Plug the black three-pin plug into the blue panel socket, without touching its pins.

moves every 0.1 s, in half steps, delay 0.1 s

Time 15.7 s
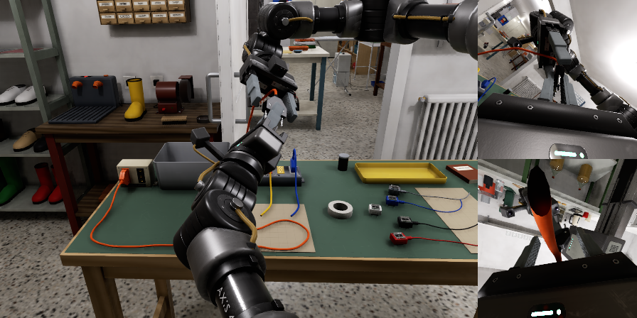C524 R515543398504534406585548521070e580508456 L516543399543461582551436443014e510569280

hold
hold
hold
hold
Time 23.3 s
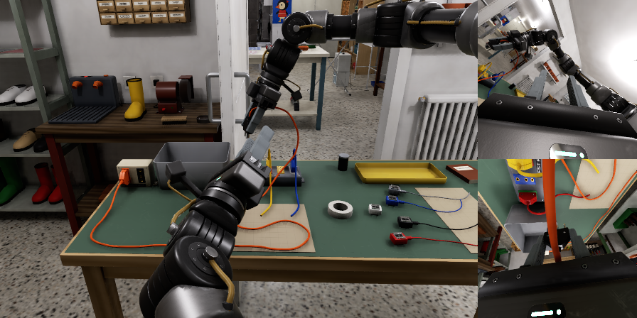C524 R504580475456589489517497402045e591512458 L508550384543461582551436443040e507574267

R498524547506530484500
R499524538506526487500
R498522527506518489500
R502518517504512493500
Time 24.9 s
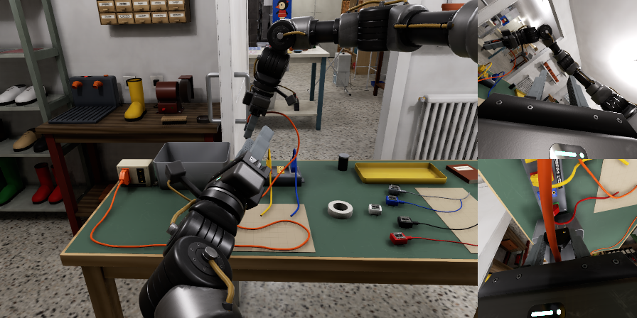C524 R506588484466594501496500400045e585514457 L508550384543461582551436443040e507573267

R529540509
R521550507500502500500
R510558503
R503562500
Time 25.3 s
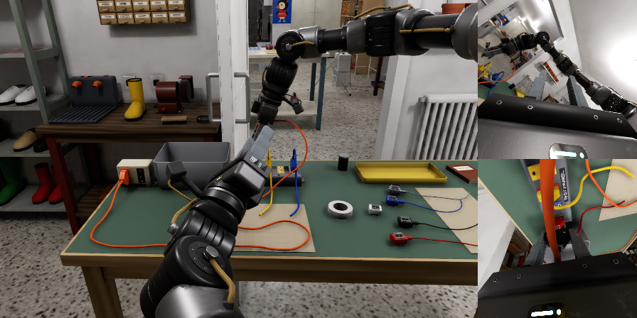C524 R511596486466594502493500400045e588518457 L508550384543461582551436443040e507573267

R498558499
R500550500
R500538500
R501528498
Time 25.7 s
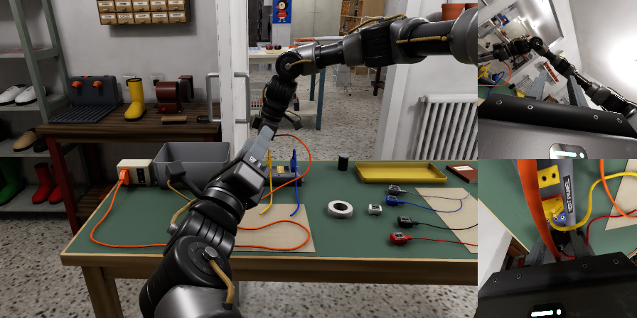C524 R511608486466594502493500400045e586523456 L508550384543461582551436443040e507573267

R501520498
R500516500
R500512500
R500510497
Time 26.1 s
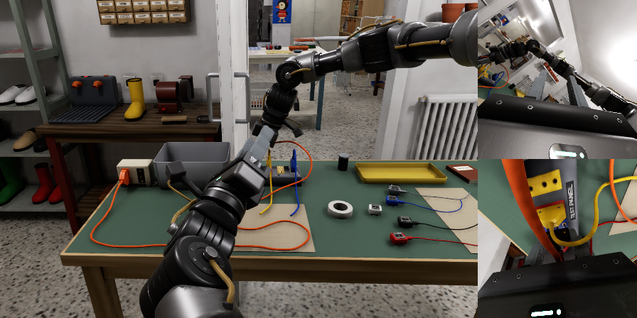C524 R511612486466594503493500400045e585525456 L508550384543461582551436443040e507573267

L500500500
hold
hold
R500508497
R500512497
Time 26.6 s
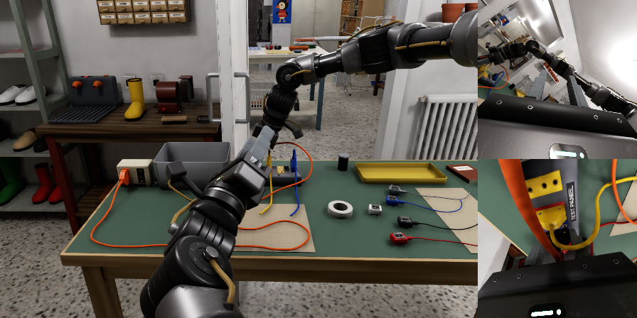C524 R511613486465594503493500400045e585525456 L508550384543461582551436443040e507574267

R501520498
R501528498498500499500e490506497
R501532498
R501534498
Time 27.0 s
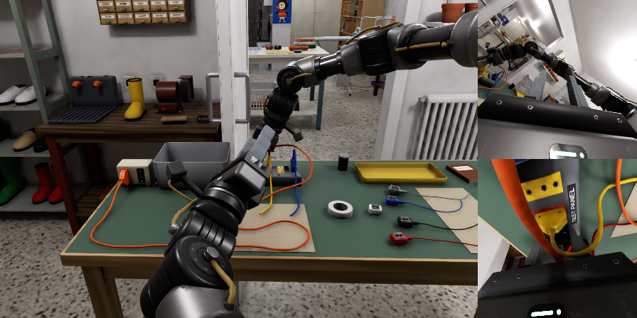C524 R511615486465593503493500400045e584525455 L508550384543461582551436443040e507573267

R501538498
R501536498
R501532498
hold
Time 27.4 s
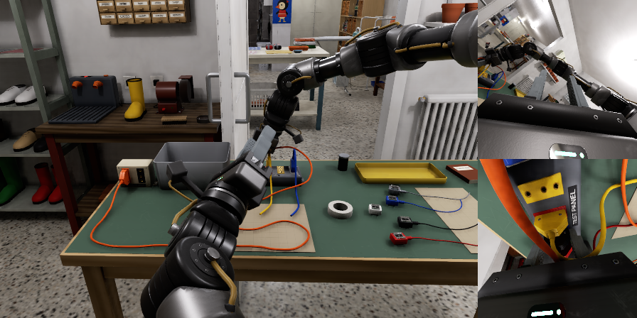C524 R511616486464593503493500400045e584526455 L508550383543461582551436443040e507573267

hold
hold
R501526498
R501520498
R501510498
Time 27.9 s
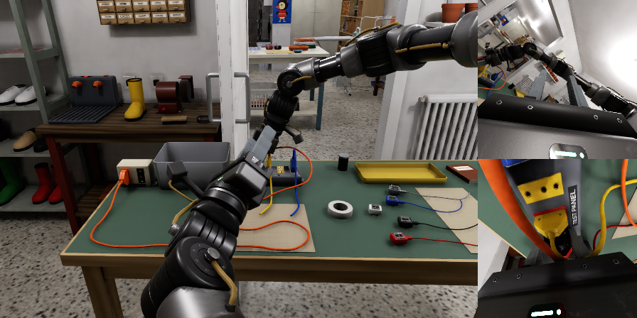C524 R511616486464593503493501400045e584526455 L508550384543461582551436443040e507573267

R501498498
R501492498
R501488498
R501486498
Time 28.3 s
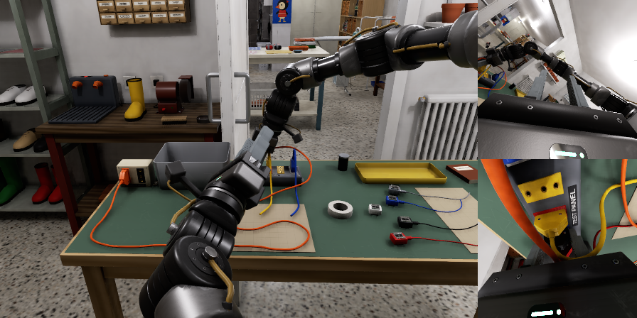C524 R511616487466594503493500400045e584525455 L507550385543461582551436443040e507574267

hold
hold
R500492497
R501498498500500500519
hold
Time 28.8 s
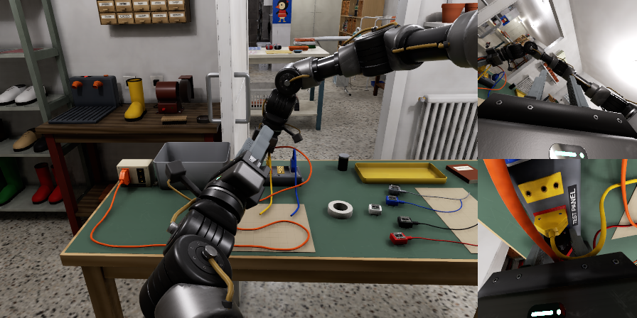C524 R511616487466594502493500400045e584526455 L508550385543461582551436443040e507573267

hold
hold
R501502498
R501496498
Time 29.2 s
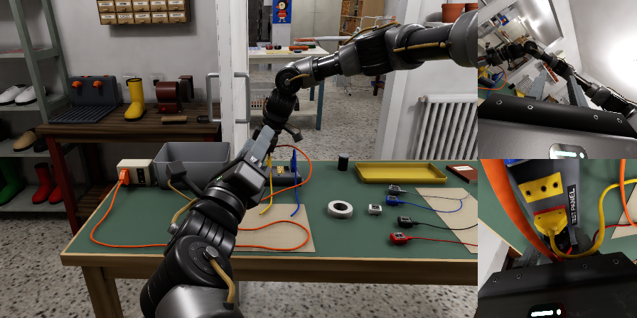C524 R511615486466594502493500400064e584525455 L508550384543461582551436443040e507573267

R501484498
R501468498
R500454497
R500440500
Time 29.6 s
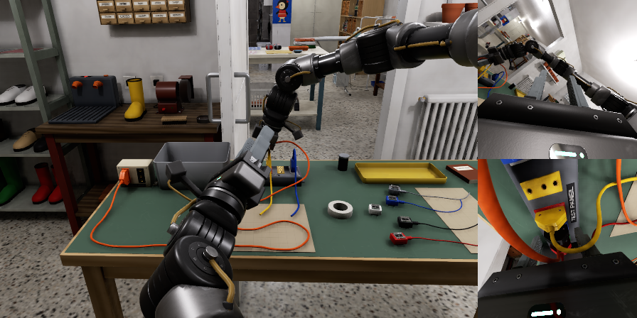C524 R512611486466594502493500400064e586523456 L508550384543461582551436443040e507573267

R500430500
R503422503502500501500
R506414505505500504500
R512408510509500508500
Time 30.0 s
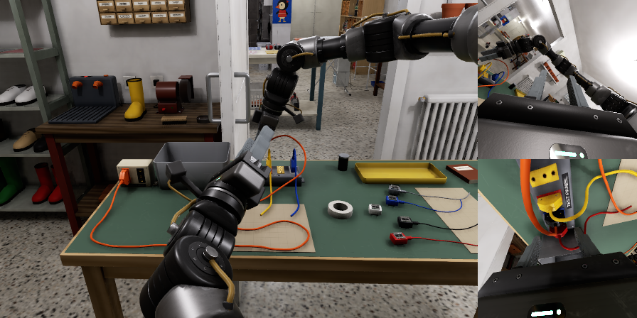C524 R512596487465594503493501400064e590516458 L508550384543461582551436443040e507573267

R516406516512500507500
R519408518514500509500
R519418518512500510500
R514440514511500509500
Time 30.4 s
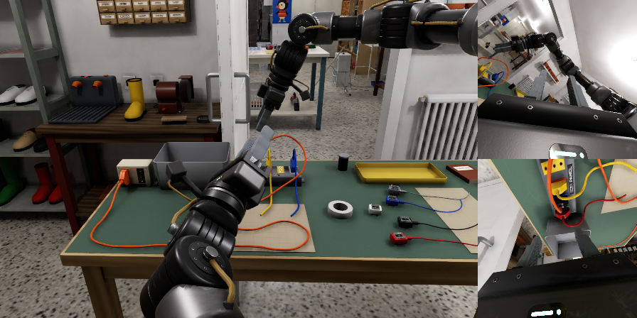C524 R515578490459591511492509401064e600511459 L508550384543461582551436443040e507573267

R508460509508500506500
R503480503
R502492501
hold
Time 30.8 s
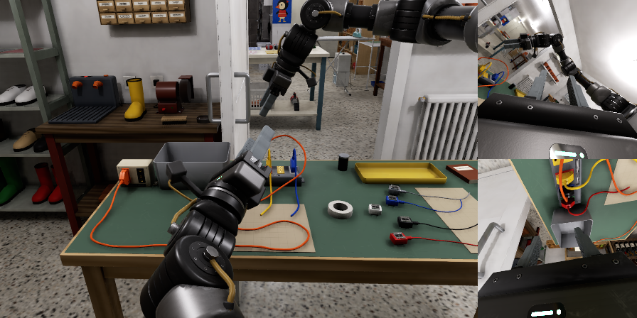C524 R517570492456588515492513401064e604509459 L508550384543461582551436443040e507573267

hold
hold
hold
hold
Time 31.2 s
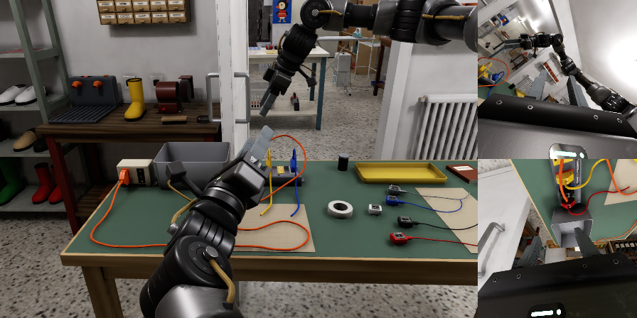C524 R517570492456588515492513401064e604509459 L508550384543461582551436443040e507573267

hold
hold
hold
hold
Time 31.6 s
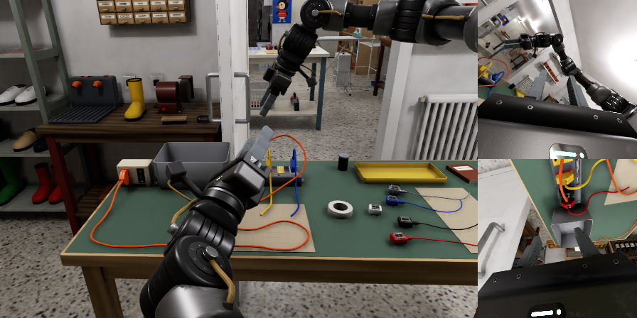C524 R517570492456588515492513401064e604509459 L508550384543461582551436443040e507573267

done
